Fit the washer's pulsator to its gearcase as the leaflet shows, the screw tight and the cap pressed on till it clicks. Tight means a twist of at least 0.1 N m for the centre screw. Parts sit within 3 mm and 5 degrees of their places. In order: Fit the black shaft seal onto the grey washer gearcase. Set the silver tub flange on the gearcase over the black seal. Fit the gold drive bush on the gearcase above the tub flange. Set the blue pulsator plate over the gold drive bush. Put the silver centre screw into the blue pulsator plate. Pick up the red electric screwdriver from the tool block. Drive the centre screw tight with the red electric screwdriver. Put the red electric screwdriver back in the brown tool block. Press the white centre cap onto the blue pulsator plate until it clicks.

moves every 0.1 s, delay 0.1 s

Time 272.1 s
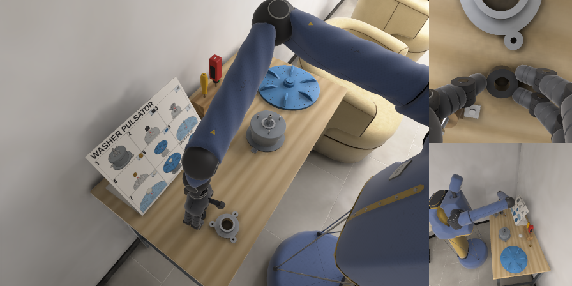C556 R485727336500600500455500411032t500472677i515527678m485526678e539601421

Rt500502499i500499499m500499499
Rt500506498i500496499m500497499
Rt500510497i500493498m500495498
Rt500512496i500491498m500493498
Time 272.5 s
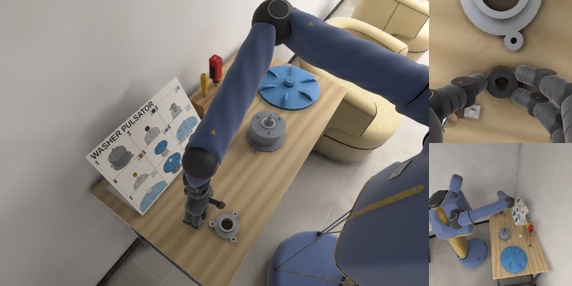C556 R485728336500600500455500411031t500472677i515526678m485525678e538601421

R501498499
R503486503t500510497m500493498e505490505
R507473509e511481511
R515466519500502500500e519478523
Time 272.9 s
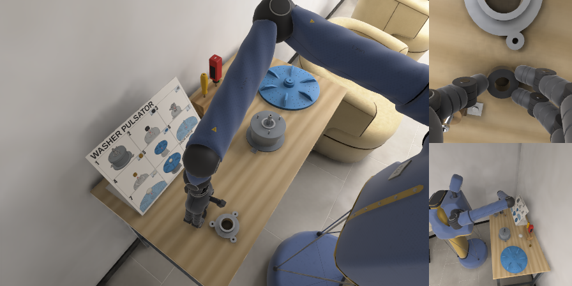C556 R486724337500600500455500411029t500474676i515526678m485525678e539600422

R524467529500504500500e526480533
R529471537500504500500e531482539
R531475540500504499500e534484540
R532478541500505499500e536483538
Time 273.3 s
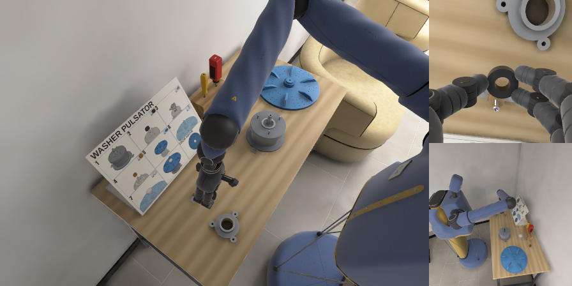C556 R496711350499600500451499413029t500474676i515526678m485525678e550590434

R532480541500505499500e540469531
R533481542500504499500e542468529
R533481542501504499500e543479532
R533481542501505499500e544488534
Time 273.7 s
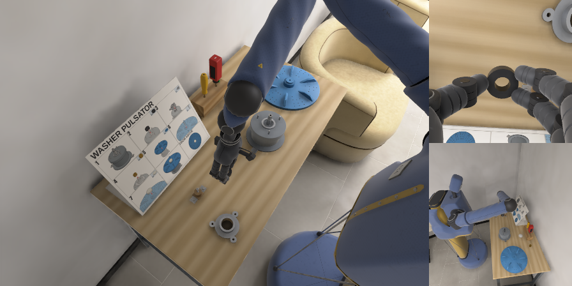C556 R510703368499600499445499416029t500474676i515526678m485525678e567579449

R532481542500505499500e547491534
R532481542500505499500e549491532
R532482541500505499500e550492530
R532481542501504499500e552493529
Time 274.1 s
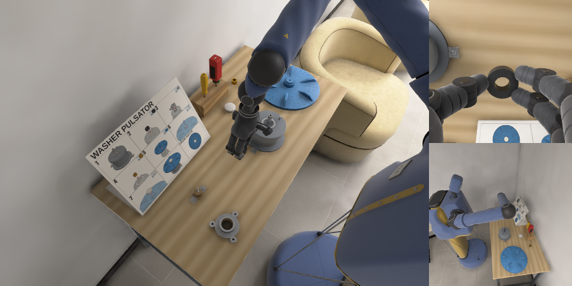C556 R524695386499600499439499421029t500474676i515526678m485525678e588573463

R532481541501504499500e553494526
R533482541501505498500e554496524
R532483541500505499500e556494520
R532486541500504499500e556484512
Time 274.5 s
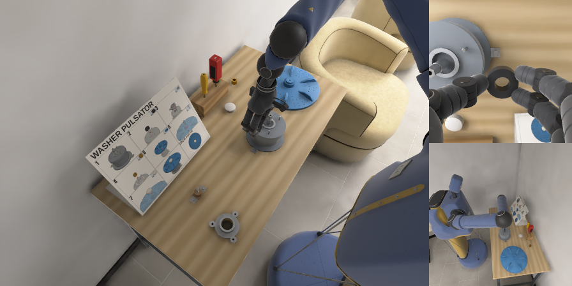C556 R538688404499600499434499425029t500474676i515526678m485525678e611571475

R530491538501504499500e551486509
R525499531501503499500e540499510
R519507525501503499500
R511512516
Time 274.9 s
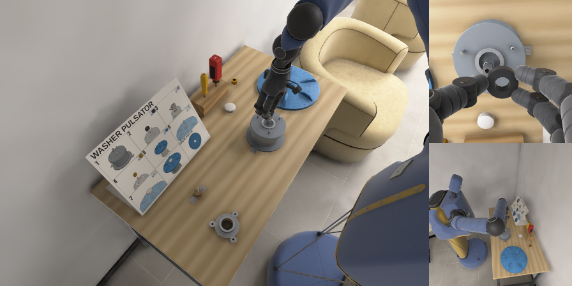C556 R550686420499600499430499428029t500474676i515526678m485525678e633567480

R505514506
R501509500
hold
hold
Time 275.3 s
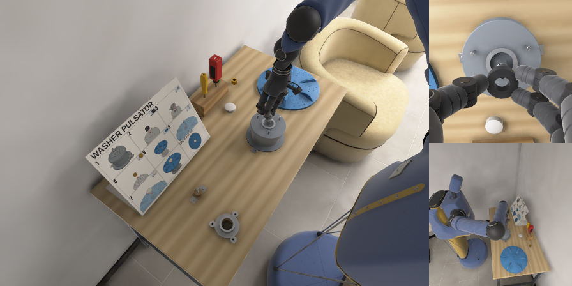C556 R552691423500600500429500429029t500474676i515526678m485525678e636571482

hold
hold
hold
R501500498
R502500497499500500500
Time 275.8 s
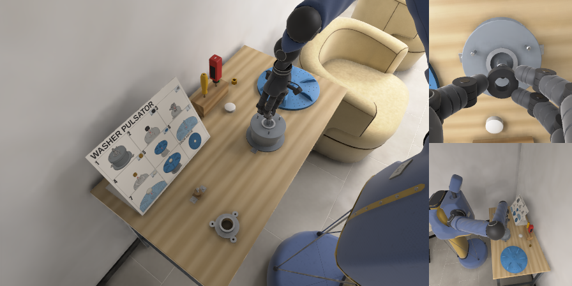C556 R552691423500600500430500429029t500474676i515526678m485525678e636570482

R503501496
R503501497
R502503497
R500504498
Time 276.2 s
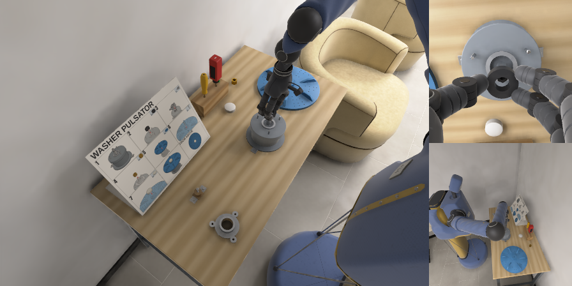C556 R553692422500600499430499429029t500474676i515526678m485525678e636571483

R500504498
R500504499
R501505499
R501505499
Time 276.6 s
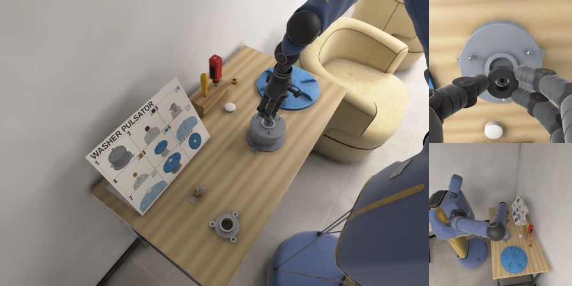C556 R553694422500600499430499429029t500474676i515526678m485525678e635573483

R500504498e502503503
R500504498e502503503
R500505499e501505503
R501505499500500500500e502506503
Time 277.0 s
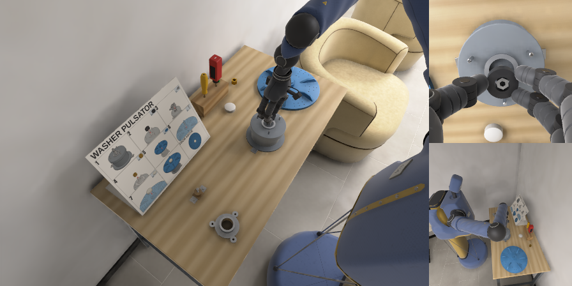C556 R553696422500600499430499429029t500474676i515526678m485525678e635574484

R500504499e502505503
R500504498e501505503
R500505498e500505503
R500505498
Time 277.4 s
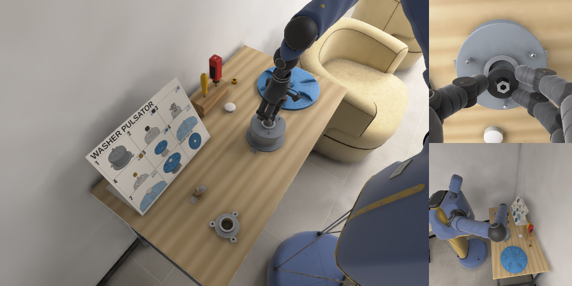C556 R553699422500600498430499429029t500474676i515526678m485525678e634575484

R500504499
R500504499
R501505499
R501505498
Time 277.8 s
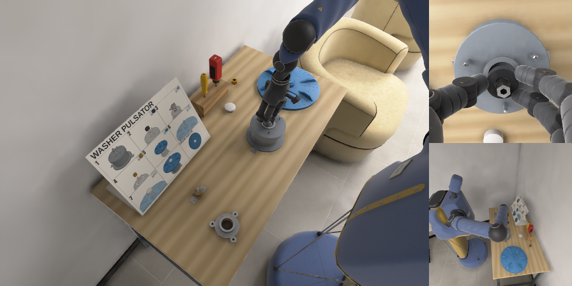C556 R553701422500600499430499429029t500474676i515526678m485525678e633577485

R500505498
R500504499
R500504499
R500504499
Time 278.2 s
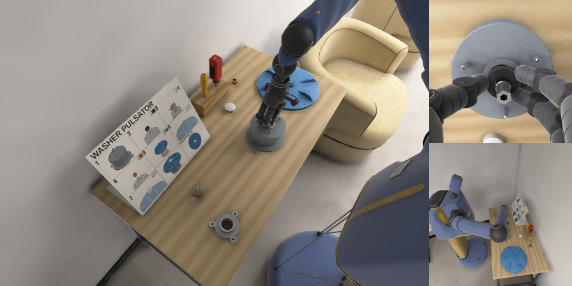C556 R553704422500600498430499429029t500474676i515526678m485525678e632579485

R500505499
R500499499
hold
R500499498
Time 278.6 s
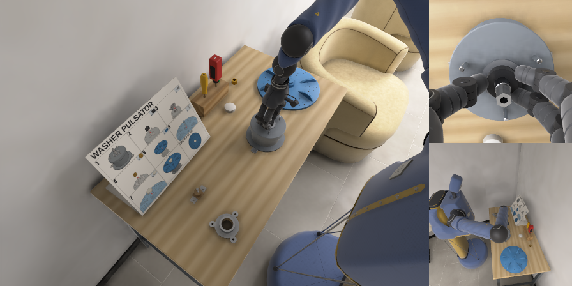C556 R553705422499600498430498429029t500474676i515526678m485525678e632579486

hold
hold
hold
Rt500508498m500493498
Rt500504499i500496499m500496499
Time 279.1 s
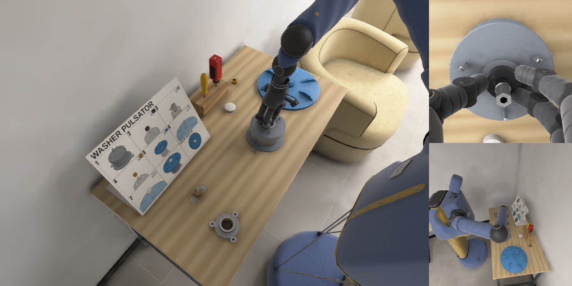C556 R553705422499600499430499429029t500474676i515526678m485525678e632579486

Rt500499500i500501500m500501500
Rt500499500i500502500m500502500
Rt500498500i500503500m500503500
Rt500497500i500504500m500504500
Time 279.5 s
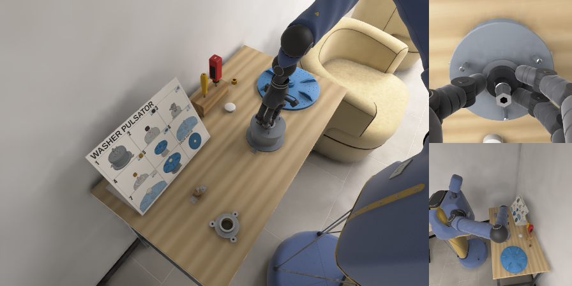C556 R553705422500600498430499429032t500472677i515527678m485526678e632579486

Rt500494500i500506500m500506500
Ri500506500m500507500
Ri500503500m500507500
Rm500503500
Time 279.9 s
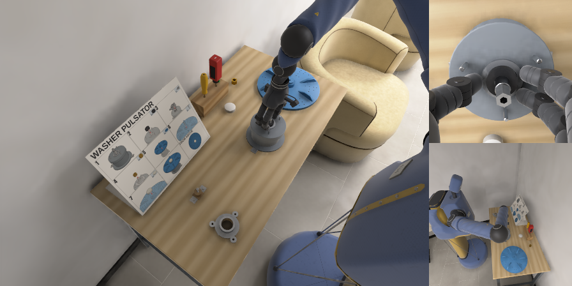C556 R553705422500600499430499429044t500466677i515533678m485532678e632579486

Ri500499500m500500501
Rm500498500
hold
Rm500499500
hold
Ri500501500m500501500
R500490498t500491500i500509500m500509500
R499476496t500490500i500510500m500510500
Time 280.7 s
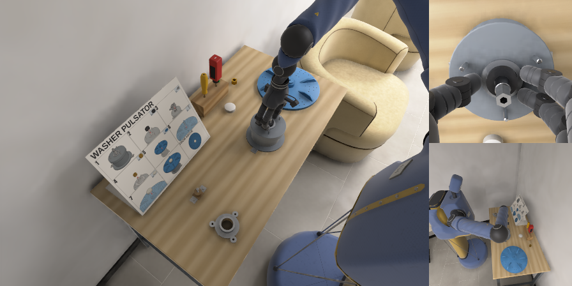C556 R553705422500600498430499429045t500466677i515533678m485533678e632579486

R496463489500499500500
R492458479500498500500e497474488
R486464468500496500500e482473482
R480477457500494500500e466480480
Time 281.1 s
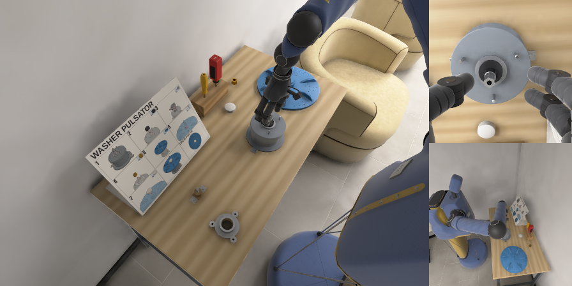C556 R550690416499600499431498428063t500456677i515542678m485542678e632571482

R477491451500493499500e455489480
R476502449500492500500e449495479
R478509450500492500500e449500479
R479511450500493500500e449504478
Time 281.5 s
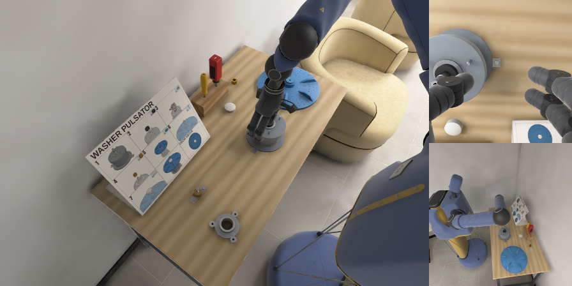C556 R541688396500600499439499421064t500456677i515542678m485542678e613564472

R478513450500493500500e449506475
R477513450499493501500e451507473
R477513450499493501500e452508471
R478513450500493501500e453509469
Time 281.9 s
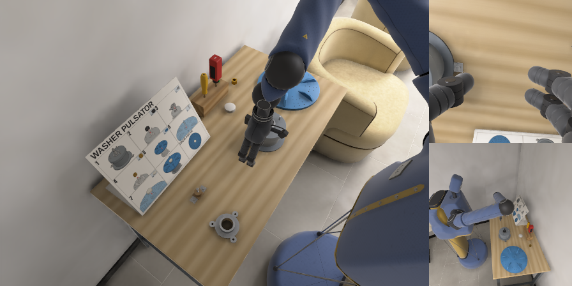C556 R531694375500600500448500415064t500456677i515542678m485542678e590565460

R478513450500492501500e454510466
R478513450500492500500e457510467
R478513450499493500500e459512464
R478514451500493501500e461512463
